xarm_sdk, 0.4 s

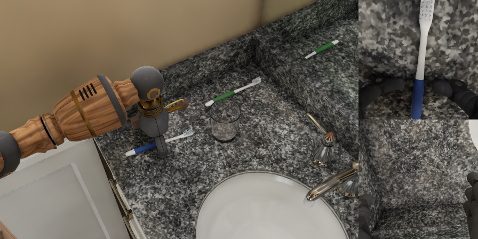R 699 -238 203, 0 0 -100, 0 100 0, 126, tips 0 -75 145, 23 74 147, 0 74 147, -23 74 147. L 460 453 0, 0 1 -100, -14 -99 -1, 33, tips 0 26 129, 23 -100 131, 0 -24 130, -23 -100 132. Camera 250 -154 879, 26 57 -77, 87 -48 -6
right.set_servo_cartesian([698.6, -237.6, 202.8, 180.0, 0.0, -180.0])
right.set_gripper_position(850)
right.move_thumb(0.0, -75.3, 145.1)
right.move_index(23.0, 73.6, 146.7)
right.move_middle(0.0, 73.6, 146.7)
right.move_ring(-23.0, 73.6, 146.7)
left.set_servo_cartesian([460.2, 453.0, 0.2, -179.7, -0.1, -8.1])
left.set_gripper_position(222)
left.move_thumb(0.0, 26.1, 128.7)
left.move_index(23.0, -100.2, 131.4)
left.move_middle(0.0, -24.5, 130.3)
left.move_ring(-23.0, -99.9, 131.7)

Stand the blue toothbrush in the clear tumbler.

right.set_servo_cartesian([698.3, -237.8, 202.5, 180.0, 0.0, -180.0])
left.set_servo_cartesian([460.6, 452.5, -2.1, -180.1, 0.0, -8.2])
left.set_gripper_position(210)
left.move_thumb(0.0, 23.9, 129.1)
left.move_index(23.0, -103.1, 128.1)
left.move_middle(0.0, -22.3, 130.8)
left.move_ring(-23.0, -103.5, 128.0)
